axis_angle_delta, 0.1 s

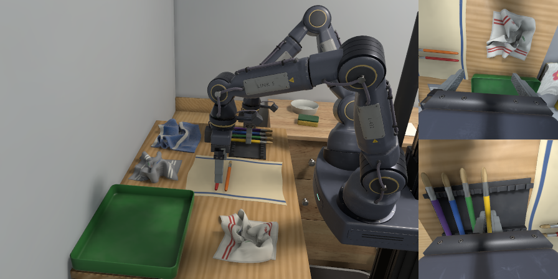R 416 -233 31, 0 0 -100, 1 100 0, 12. L 486 224 174, 0 0 -100, 0 100 0, 110. Base. Camera 418 1105 706, 10 -88 -46, -99 -13 2

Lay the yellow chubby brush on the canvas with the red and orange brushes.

right position: 0.0 0.0 0.5; gripper: 0.9
left position: 0.0 0.0 0.0; rotation: -0.08 -1.00 -0.02 0.1
base: 0.0 0.0 0.0
